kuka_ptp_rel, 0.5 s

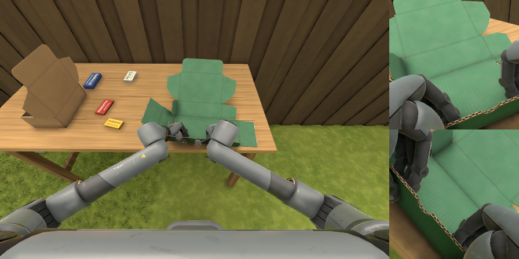R joints 15 32 -51 114 6 -78 54, 486 -75 36, -8 -4 -100, 99 12 -9, 6, tips 17 38 121, 25 62 124, 6 59 123, -13 55 119. L joints 13 40 -48 115 19 -52 65, 498 43 41, -8 -42 -91, -99 9 4, 0, tips 17 -40 121, 24 -54 123, 6 -58 123, -14 -60 121. Torso joints 678. Base. Head 0 54. Camera 122 0 643, 58 0 -81, 0 -100 0

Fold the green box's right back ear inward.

R: PTP_REL {A1 0.25, A2 0.12, A3 0.60, A4 2.16, A5 0.54, A6 -2.27, A7 -0.25}
R: GRIP(29.5)
R: SET_thumb({thumb_x -0.1, thumb_y -9.7, thumb_z 1.7})
R: SET_index({index_x 1.5, index_y 9.4, index_z 0.4})
R: SET_middle({middle_x 0.0, middle_y 7.8, middle_z 1.5})
R: SET_ring({ring_x -2.0, ring_y 11.9, ring_z 1.7})
L: PTP_REL {A1 -0.09, A2 0.04, A3 0.01, A4 0.05, A5 -0.05, A6 0.06, A7 0.01}
